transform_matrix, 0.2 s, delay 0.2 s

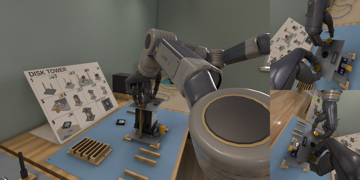R 542 -63 163, -1 0 -100, 27 96 0, 26, tips 12 25 124, 23 66 125, 2 65 124, -10 41 59, -22 40 53. L 544 53 162, -1 0 -100, -79 61 0, 27, tips 15 -26 125, 24 -68 126, 6 -68 125, -10 -41 63, -22 -40 58. Base. Camera 339 552 362, 41 -87 -27, -90 -43 2
right matrix: -0.962 0.273 -0.010 0.542 0.273 0.962 -0.002 -0.063 0.009 -0.005 -1.000 0.163; gripper: 0.026; thumb: 0.012 0.025 0.124; index: 0.023 0.066 0.125; middle: 0.002 0.065 0.124; ring: -0.010 0.041 0.059; little: -0.022 0.040 0.053
left matrix: -0.612 -0.791 -0.006 0.544 -0.791 0.612 0.001 0.053 0.003 0.005 -1.000 0.162; gripper: 0.027; thumb: 0.015 -0.026 0.125; index: 0.024 -0.068 0.126; middle: 0.006 -0.068 0.125; ring: -0.010 -0.041 0.063; little: -0.022 -0.040 0.058
base: 0.000 0.000 0.000

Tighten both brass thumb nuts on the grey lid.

right matrix: -0.968 0.253 -0.010 0.542 0.253 0.968 -0.002 -0.062 0.010 -0.005 -1.000 0.165; gripper: 0.029; thumb: 0.014 0.025 0.124; index: 0.023 0.068 0.125; middle: 0.006 0.069 0.125; ring: -0.010 0.041 0.065; little: -0.022 0.039 0.059
left matrix: -0.642 -0.767 -0.002 0.544 -0.767 0.642 0.002 0.054 0.000 0.003 -1.000 0.165; gripper: 0.029; thumb: 0.015 -0.025 0.125; index: 0.024 -0.069 0.126; middle: 0.007 -0.069 0.125; ring: -0.010 -0.041 0.065; little: -0.021 -0.039 0.059
